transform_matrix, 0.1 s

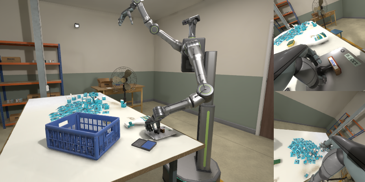R 708 29 1734, 0 0 -100, 100 0 0, 114, tips 18 -13 147, 25 124 148, 5 125 149, -15 125 145, -33 123 122. L 324 473 799, -13 -26 -96, -70 70 -10, 46, tips 19 -24 148, 25 -88 150, 5 -87 149, -15 -89 145, -32 -91 130. Camera 176 1616 1310, 25 -95 -17, -97 -25 0
right matrix: 0.000 1.000 -0.002 0.708 1.000 0.000 -0.001 0.029 -0.001 -0.002 -1.000 1.734; gripper: 0.114; thumb: 0.018 -0.013 0.147; index: 0.025 0.124 0.148; middle: 0.005 0.125 0.149; ring: -0.015 0.125 0.145; little: -0.033 0.123 0.122
left matrix: -0.698 -0.704 -0.129 0.324 -0.662 0.704 -0.259 0.473 0.273 -0.095 -0.957 0.799; gripper: 0.046; thumb: 0.019 -0.024 0.148; index: 0.025 -0.088 0.150; middle: 0.005 -0.087 0.149; ring: -0.015 -0.089 0.145; little: -0.032 -0.091 0.130

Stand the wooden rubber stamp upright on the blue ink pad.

right matrix: 0.000 1.000 -0.001 0.709 1.000 0.000 -0.001 0.030 -0.001 -0.001 -1.000 1.734
left matrix: -0.698 -0.705 -0.125 0.323 -0.661 0.701 -0.267 0.472 0.276 -0.104 -0.956 0.795; thumb: 0.018 -0.024 0.148; index: 0.025 -0.088 0.149; little: -0.033 -0.090 0.130
